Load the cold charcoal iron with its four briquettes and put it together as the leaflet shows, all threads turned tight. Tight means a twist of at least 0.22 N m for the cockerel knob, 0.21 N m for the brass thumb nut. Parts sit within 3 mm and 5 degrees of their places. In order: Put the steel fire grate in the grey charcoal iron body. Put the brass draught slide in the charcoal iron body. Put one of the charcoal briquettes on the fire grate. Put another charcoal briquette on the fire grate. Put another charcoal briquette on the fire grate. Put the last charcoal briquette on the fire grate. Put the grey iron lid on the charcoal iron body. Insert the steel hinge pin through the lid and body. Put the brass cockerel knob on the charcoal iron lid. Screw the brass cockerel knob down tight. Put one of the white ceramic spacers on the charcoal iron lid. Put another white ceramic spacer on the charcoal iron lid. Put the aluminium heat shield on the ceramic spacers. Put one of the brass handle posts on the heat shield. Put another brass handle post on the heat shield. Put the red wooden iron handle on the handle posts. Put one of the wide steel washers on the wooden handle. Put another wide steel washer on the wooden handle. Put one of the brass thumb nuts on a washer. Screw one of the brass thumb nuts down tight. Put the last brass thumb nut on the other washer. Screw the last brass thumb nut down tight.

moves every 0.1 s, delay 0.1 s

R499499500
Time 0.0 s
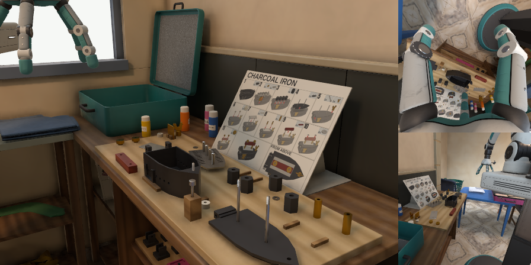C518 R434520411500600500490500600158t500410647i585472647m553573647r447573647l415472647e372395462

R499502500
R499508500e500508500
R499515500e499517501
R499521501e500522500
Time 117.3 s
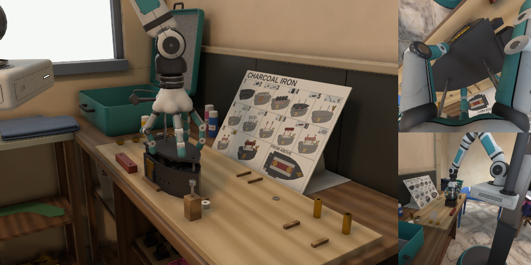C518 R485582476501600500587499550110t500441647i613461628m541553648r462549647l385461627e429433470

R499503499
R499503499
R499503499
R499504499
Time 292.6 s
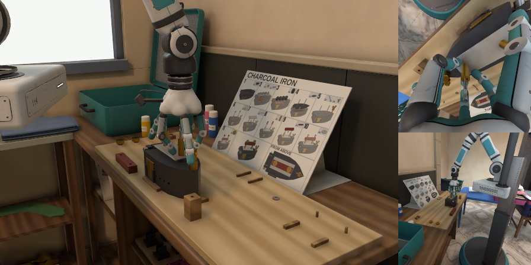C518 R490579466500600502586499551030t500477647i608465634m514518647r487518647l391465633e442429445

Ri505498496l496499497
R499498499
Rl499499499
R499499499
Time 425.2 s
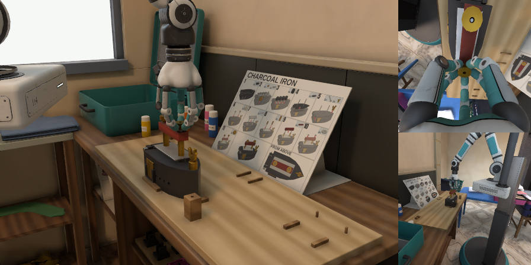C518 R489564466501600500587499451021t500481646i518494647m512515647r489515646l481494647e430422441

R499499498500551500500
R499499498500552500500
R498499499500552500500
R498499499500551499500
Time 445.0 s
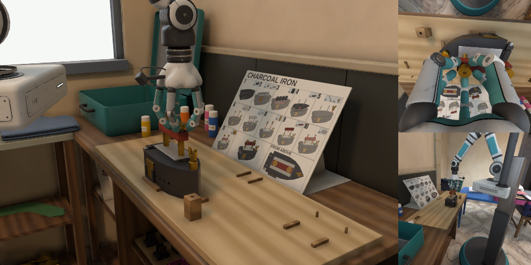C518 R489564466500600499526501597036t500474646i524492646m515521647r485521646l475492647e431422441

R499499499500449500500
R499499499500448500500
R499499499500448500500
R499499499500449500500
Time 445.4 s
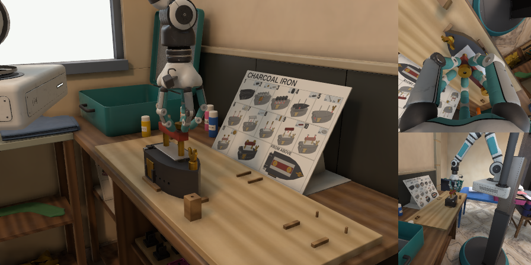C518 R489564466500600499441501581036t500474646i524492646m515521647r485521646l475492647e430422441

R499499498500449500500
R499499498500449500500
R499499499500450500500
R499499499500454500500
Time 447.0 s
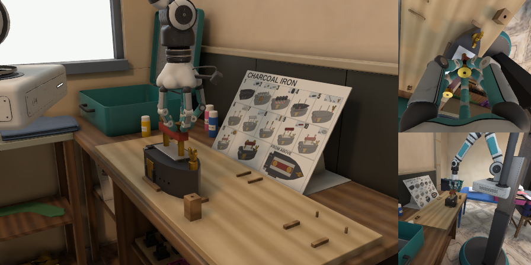C518 R489564466500600500400500499024t500480647i519493648m512516648r489516647l480494648e430422441

R499500498500543500500t500509495i485505491m491488491r508488492l516504491
R500500499500548500500t500516490i477508485m486481485r513481485l524507485
R499499499500551499500t500517490i476508484m484480484r514480484l526507483
R499498498500552499500
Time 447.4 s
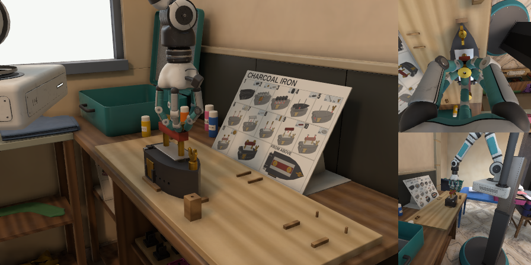C518 R489565466500600500424501565020t500482646i518495646m511514646r490515646l482495646e431422441

R499498498500551500500
R499498499500551500500
R499498499500551500500
R499498498500551500500
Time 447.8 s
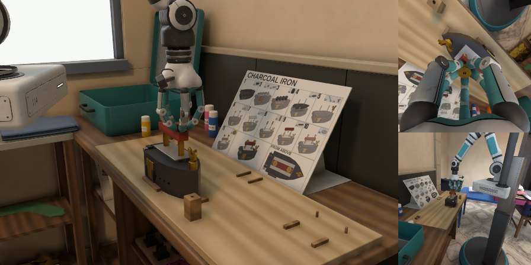C518 R489565466500600499491501600020t500482646i518495646m511514646r490515646l482495646e431422441

R499498498500551500500
R499498499500551499500
R499498498500552499500
R499498498500552500500
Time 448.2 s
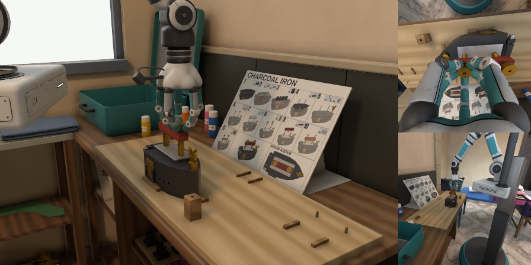C518 R489565466500600499565500576020t500482646i518495646m512514646r490515646l482495646e430422441

R499498499501551500500i476506485m483482484l525506484
R499498499500551499500
R499498499500551500500
R499498499500551500500
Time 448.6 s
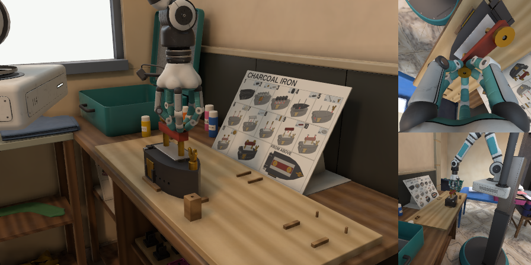C518 R489565466500600499600500509020t500482646i517494646m512514646r490515646l482495646e431422441

R499498498500552499500
R499498499500552499500
R499498499501551500500t500516490i477508485m481483484r512480485l525504484
R499498499501551500500
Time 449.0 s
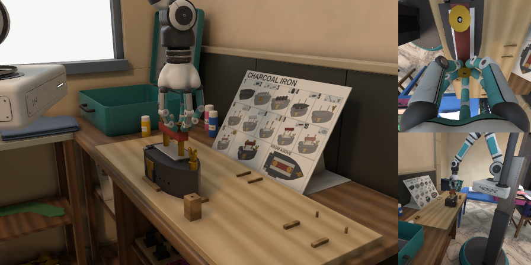C518 R489565466500600500577500436021t500482646i517493646m513513646r492516646l482495646e431422441

R499498499500552499500m479484484r510479485
R499498499500552499500
R500498499500552500500i478511485m478485484r509478485l524503485
R500497499500550500500
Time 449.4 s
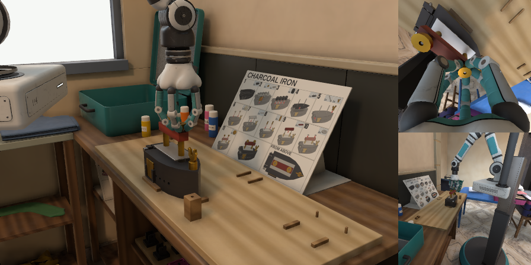C518 R489565466500600500510500400021t500481646i516491646m514512646r493516646l483495646e431422441

R499498499500538500500i480513486m476487484r507477485l524501486
R498497499500525500500i483516487r505474485l526498485
R498497499500519499500i485518488r502473486l527495485
R499497499500518499500i486521488r500473486l527493485
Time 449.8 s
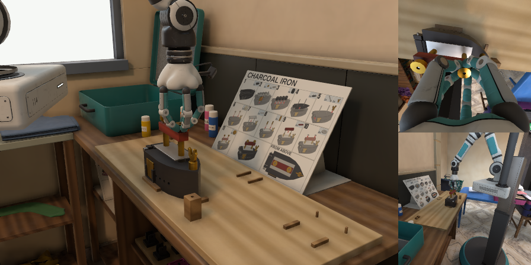C518 R489565466500600500466500406020t500482645i513488645m512513645r497518645l481499646e431422441

R499497499500518500500t501516490i486522487m478487485r499472485l528492484
R499497499500518500500t501517490i486523487r498471485l528491484
R499499499500496500500t501517490i486524487r497471485l528491484
Rt501517490i487525486r497470484l528491484
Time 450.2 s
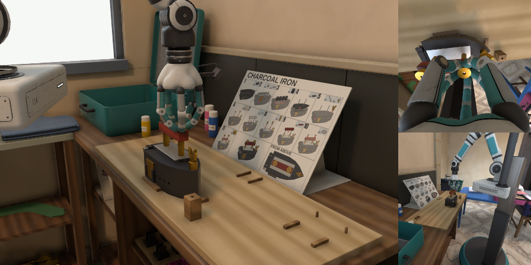C518 R489565466500600500455500411020t500482645i514490645m510514645r495517645l482496646e431422441

hold
Ri485521487m482486486l528497484
hold
Rt501512493i489515491m488489491r504479488l520501489
Rt500503499i497505498m496497498r500494498l506500498
Rt500499500i501500500m500501500r499500500l500499500
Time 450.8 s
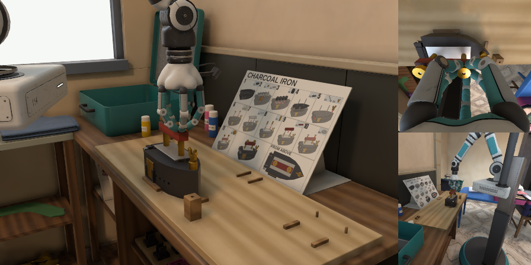C518 R489565466500600500459500409020t500482645i516493646m509514645r494517646l481493646e431422441

Rr499500500l500499500
Rt500499499m499501499l500499499
Ri501501499m499500499r498500499l499499499
Rt500497499i503500499m501502499r497501499l497498499
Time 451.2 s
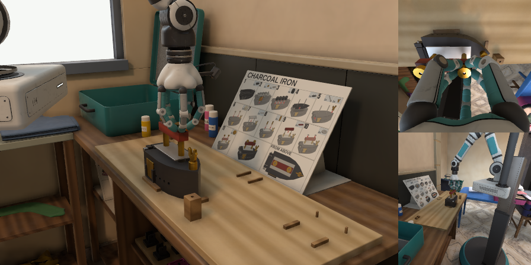C518 R489565466500600499457500409025t500480645i518491646m511516646r493520646l479493646e431422441

Rt500496500i504500499m502503499r496502500l496497500
Rt500497500i504500500r496502500l497498500
Rt500499501m502503501l498500501
Rt500499501i503500501m502502501r497501500
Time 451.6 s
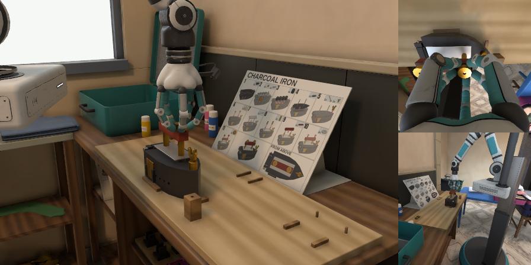C518 R489565466500600499457499410031t500476645i521492645m513519645r489521646l476490646e431422441

Rm502502501r497500501
Rt500498501i502500501r497500501l500501500
Rm501501501
hold
R499498499t500497500i503500500m502502500r498501500l498500499
R499492499t500494500i506499500m504504500r496504500l495499500
R499483499t500491500i509498500m505507500r494507500l492497500
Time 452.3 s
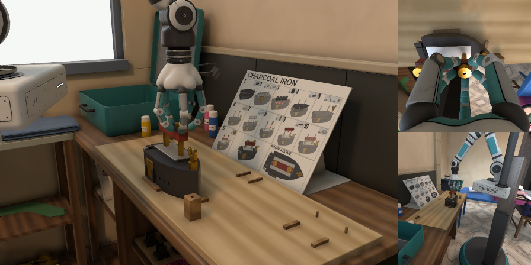C518 R489564466500600499457499410038t500473647i525492646m516522646r485522646l475492646e430422441

R499469499t500490500i511497500m506509500r493509500l490497500
R499458499t500489500i511496500m507509500r493509500l489496500
R499453499t500492500i509497500m506507500r494507500l491497500
R499456499
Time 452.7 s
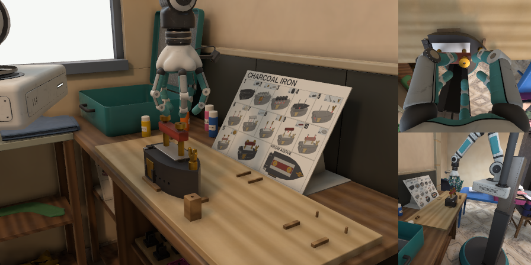C518 R489549466500600500457500410063t500460647i537488646m523531646r477532646l463488647e418417436

R499468499
R500481499
R500491499
hold
